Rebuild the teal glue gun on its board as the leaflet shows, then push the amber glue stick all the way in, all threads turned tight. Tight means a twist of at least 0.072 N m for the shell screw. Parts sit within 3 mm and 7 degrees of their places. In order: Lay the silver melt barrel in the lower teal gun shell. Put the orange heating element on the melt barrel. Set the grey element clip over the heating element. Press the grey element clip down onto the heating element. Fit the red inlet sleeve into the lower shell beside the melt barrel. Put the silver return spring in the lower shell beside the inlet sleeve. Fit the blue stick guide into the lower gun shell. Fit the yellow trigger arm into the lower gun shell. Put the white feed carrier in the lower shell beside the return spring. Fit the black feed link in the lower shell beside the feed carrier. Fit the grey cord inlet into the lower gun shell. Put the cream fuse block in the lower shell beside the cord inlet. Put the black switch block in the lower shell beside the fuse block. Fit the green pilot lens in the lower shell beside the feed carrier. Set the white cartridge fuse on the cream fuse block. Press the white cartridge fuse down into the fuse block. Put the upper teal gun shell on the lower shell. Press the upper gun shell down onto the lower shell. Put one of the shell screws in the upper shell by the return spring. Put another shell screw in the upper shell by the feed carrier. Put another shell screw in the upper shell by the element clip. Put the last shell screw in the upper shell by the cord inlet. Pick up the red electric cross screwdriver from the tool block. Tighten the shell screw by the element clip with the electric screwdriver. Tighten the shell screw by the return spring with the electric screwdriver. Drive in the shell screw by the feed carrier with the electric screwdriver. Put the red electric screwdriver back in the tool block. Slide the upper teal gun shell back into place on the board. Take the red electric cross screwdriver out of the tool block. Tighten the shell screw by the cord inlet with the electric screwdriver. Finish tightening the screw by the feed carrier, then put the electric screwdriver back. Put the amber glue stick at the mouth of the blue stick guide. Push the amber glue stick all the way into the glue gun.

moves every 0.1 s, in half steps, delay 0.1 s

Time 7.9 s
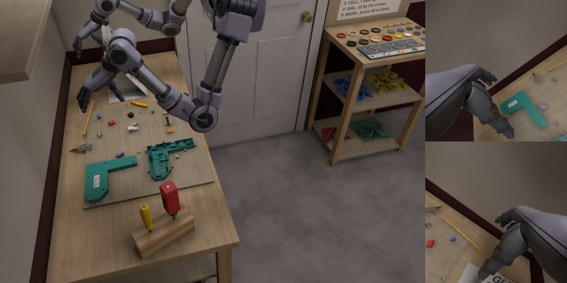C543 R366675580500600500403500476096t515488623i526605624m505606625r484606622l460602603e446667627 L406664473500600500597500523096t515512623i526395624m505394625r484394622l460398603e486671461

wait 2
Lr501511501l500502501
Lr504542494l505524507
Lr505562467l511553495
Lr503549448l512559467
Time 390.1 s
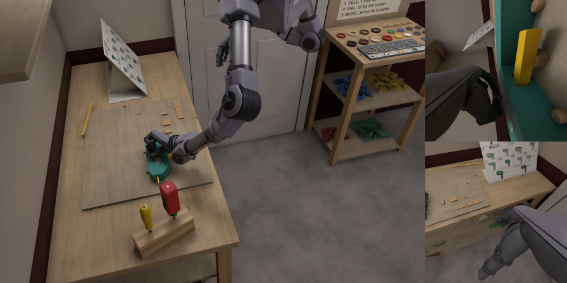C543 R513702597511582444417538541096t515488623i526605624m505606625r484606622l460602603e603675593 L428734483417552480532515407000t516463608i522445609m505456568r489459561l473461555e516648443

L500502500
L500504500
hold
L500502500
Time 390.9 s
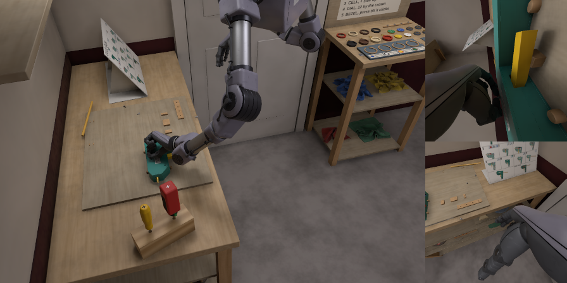C543 R513702597511582444417538541096t515488623i526605624m505606625r484606622l460602603e603675593 L428734483417552480532515407000t516463608i522445609m505456568r489459561l473461555e516648443

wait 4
Lt500499500
Lt500501500i500499500
hold
Lt500501500i500498500
Lt500502500
Lt500504500i500497500
Lt500504500i500496500
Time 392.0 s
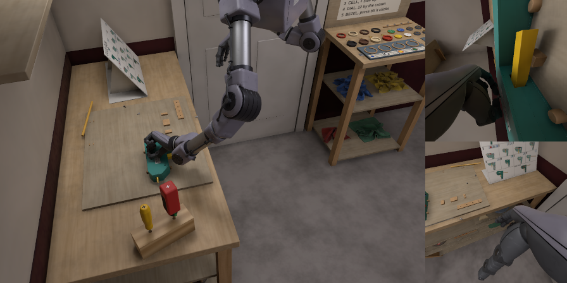C543 R513702597511582444417538541096t515488623i526605624m505606625r484606622l460602603e603675593 L428734483417552480532515407001t515465608i522443609m505456568r489459561l473461555e516648443

Li500496500m500500503r500501503l500501502
Lm500500504r500501504l500501503
Lm500500504l500501504
Lm500500503r500500502
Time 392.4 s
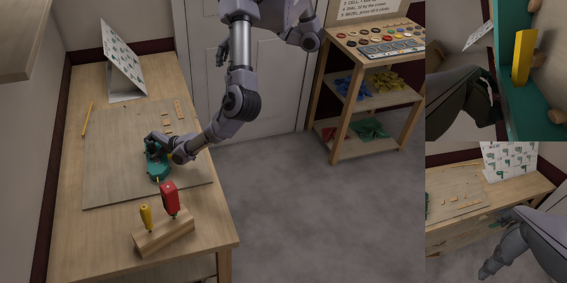C543 R513702597511582444417538541096t515488623i526605624m505606625r484606622l460602603e603675593 L428734483417552480532515407006t515469608i522439609m505456571r489460564l473462557e516648443

hold
Lr500500501
L500498500
L502492501
L506482501
L510472502
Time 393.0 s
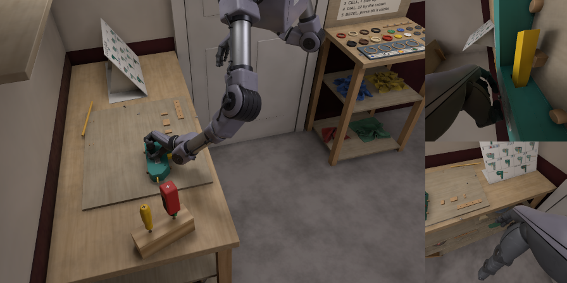C543 R513702597511582444417538541096t515488623i526605624m505606625r484606622l460602603e603675594 L428734484417552480532515407006t515469608i522439609m505456574r489460566l473463559e516648443

L512468503
L508478501
hold
hold
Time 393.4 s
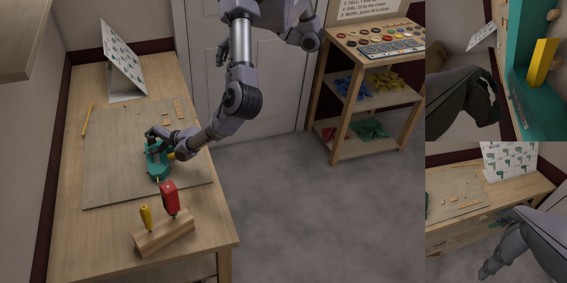C543 R513702597511582444417538541096t515488623i526605624m505606625r484606622l460602603e603675594 L430728484417552480532515407006t515469608i522439609m505456574r489460566l473463559e516643440

hold
L488490525509480504500t500501500i500498500
L471482544516460507500
L452486518514448508500
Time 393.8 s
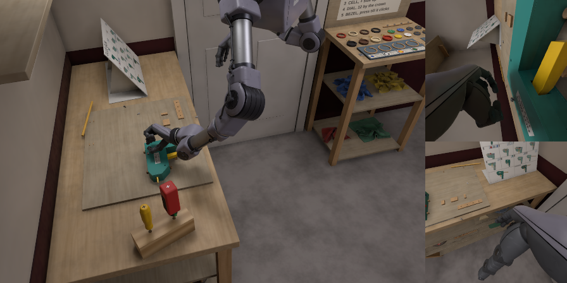C543 R513702597510582444417538541096t515488623i526605624m505606625r484606622l460602603e603675593 L428726487418551474541520411007t515469608i522438609m505456574r489460566l473463559e518645441

L434492466505444504500
L429498428496444500500
L432502417491444496500
L439504437496446489500
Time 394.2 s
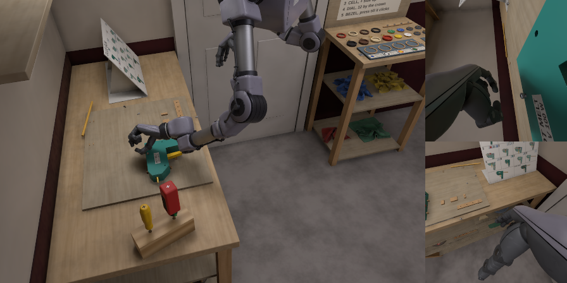C543 R513702597510582444417538541096t515488623i526605624m505606625r484606622l460602603e603675593 L415725477434550445572523434008t515470608i522437609m505456574r489460566l473463559e522659453

L442506469503448484500
L441508508511458476500
L441508537516470470500
L439508571523486464500
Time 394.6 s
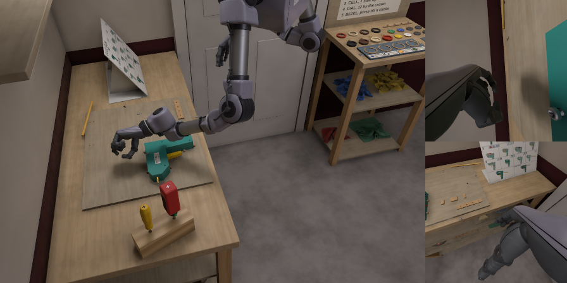C543 R513702597511582444417538541096t515488623i526605624m505606625r484606622l460602603e603675593 L404727472463561430592512463008t515470608i522437609m505456574r489460566l473463559e514669466

L442510599528500462500
L456510616532510468500
L470508625533516475500
L487506626532518482500
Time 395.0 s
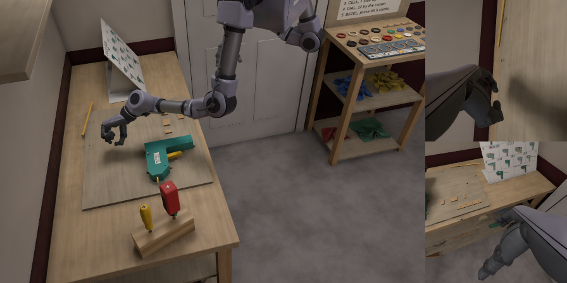C543 R513702597510582444417538541096t515488623i526605624m505606625r484606622l460602603e603675593 L393730494480581445593497462008t515470608i522437609m505456574r489460566l473463559e501676484

L498506624531518485500
L508506627533518486500
L517504626533518486500
L528504622529518485500
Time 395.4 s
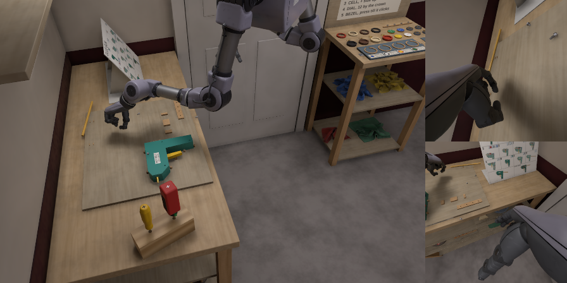C543 R513702597511582444417538541096t515488623i526605624m505606625r484606622l460602603e603675593 L394732523484593468586497449008t515470608i522437609m505456574r489460566l473463559e497679498

L537506618528522482500
L543508609525532478500
L542514596522542477500
L524526577519546482500
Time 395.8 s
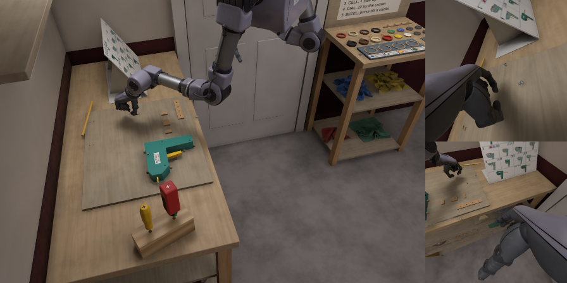C543 R513702597511582444417538541096t515488623i526605624m505606625r484606622l460602603e603675593 L402734549494599489574497432008t515470608i522437609m505456574r489460566l473463559e498680509

L504534559518544489500
L495524531511528494500
hold
hold
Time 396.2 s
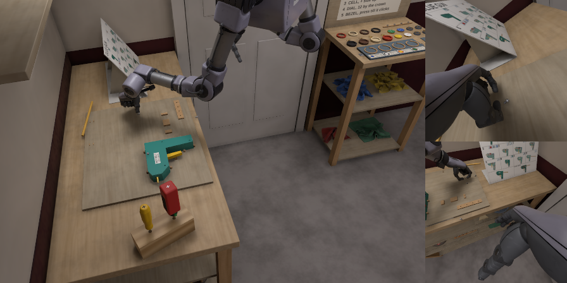C543 R513702597510582444417538541096t515488623i526605624m505606625r484606622l460602603e603675593 L404739560499600500553500415008t515470608i522437609m505456574r489460566l473463559e491679513

hold
hold
hold
L510508502500498500500
L517518506
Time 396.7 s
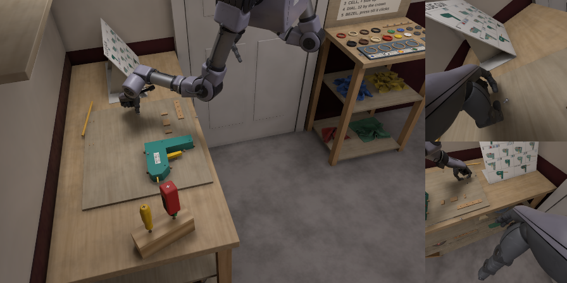C543 R513702597511582444417538541096t515488623i526605624m505606625r484606622l460602603e603675594 L404739560500600500554500416008t515470608i522437609m505456574r489460566l473463559e490678513

L515530507
L503536503
L500530500
L500516500
